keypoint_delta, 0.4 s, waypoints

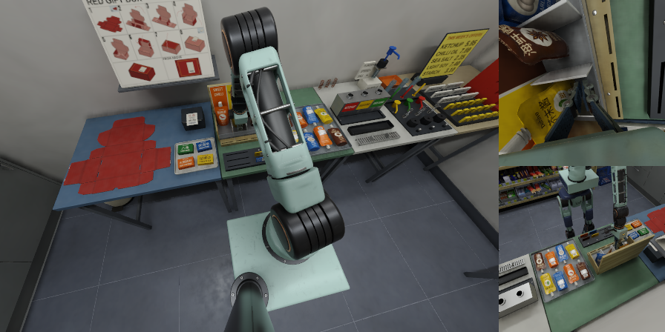R -56 698 656, -6 96 29, 20 29 -93, 4. Base. Camera 757, 0 87 50, 100 0 0

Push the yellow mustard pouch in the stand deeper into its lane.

R498501506500497505502500497
